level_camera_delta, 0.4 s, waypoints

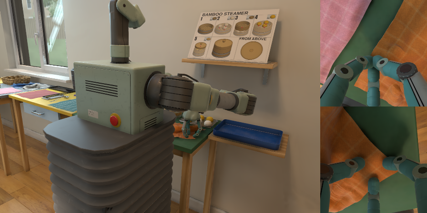R 175 469 1090, 0 100 0, 17 0 -99, 29, tips 0 -23 146, 20 12 146, -20 12 146. L 18 438 1216, -9 99 5, 88 5 47, 0, tips 0 5 147, 3 -4 148, -11 -6 147. Base. Camera 484, 1 28 96, 100 -3 0

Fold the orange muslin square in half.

R495502487500511500501t500500500i500500500m499500500 L500500500500500499547t500469476i462524460m537521465 B500500500
